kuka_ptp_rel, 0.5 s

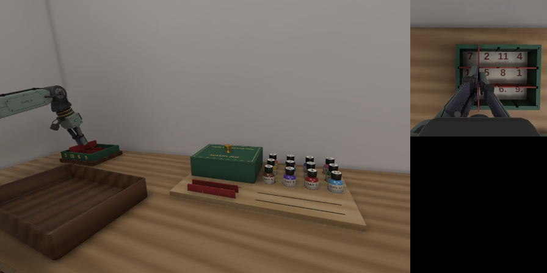R joints -63 95 81 59 -92 -81 9, 853 356 82, 34 -3 -94, -9 -100 0, 2. Torso joints 613. Base. Camera 143 -510 293, 92 31 -23, 31 -95 -6

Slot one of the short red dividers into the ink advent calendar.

PTP_REL {A1 -0.25, A2 -1.14, A3 0.26, A4 0.61, A5 0.82, A6 0.80, A7 -0.17}
GRIP(0.0)
